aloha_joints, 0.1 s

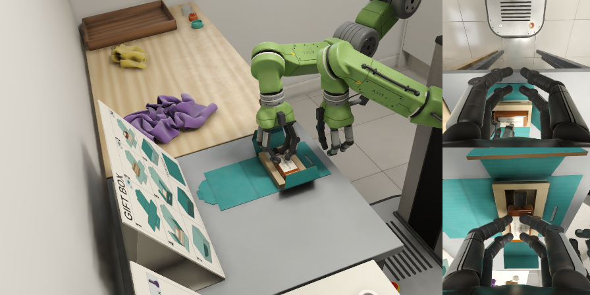R joints -16 -18 68 58 146 130 -28, 469 -33 51, 1 22 -98, -100 0 -1, 10, tips 19 -13 146, 18 13 146, -18 13 147, -18 -13 147. L joints -38 -26 54 90 106 165 51, 329 0 51, -3 0 -100, 4 100 0, 11, tips 19 13 146, 18 -13 146, -18 -14 147, -18 13 147. Torso joints 693. Base. Camera 797 732 769, -17 -76 -63, -94 31 -12
[-0.658, -0.457, 0.935, 1.564, 1.846, 2.882, 0.886, 0.08, 0.019, 0.013, 0.146, 0.018, -0.013, 0.146, -0.018, -0.014, 0.147, -0.018, 0.013, 0.147, -0.274, -0.306, 1.179, 1.006, 2.540, 2.269, -0.491, 0.08, 0.019, -0.013, 0.146, 0.018, 0.013, 0.146, -0.018, 0.013, 0.147, -0.018, -0.013, 0.147, 0.693, 0.000, 0.000, 0.000]

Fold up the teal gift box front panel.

[-0.654, -0.438, 0.915, 1.555, 1.852, 2.882, 0.929, 0.08, 0.019, 0.014, 0.146, 0.018, -0.013, 0.147, -0.018, -0.014, 0.146, -0.018, 0.013, 0.147, -0.269, -0.310, 1.154, 1.013, 2.568, 2.242, -0.479, 0.22, 0.018, -0.013, 0.147, 0.018, 0.031, 0.152, -0.018, 0.014, 0.147, -0.018, -0.014, 0.148, 0.692, 0.000, 0.000, 0.000]
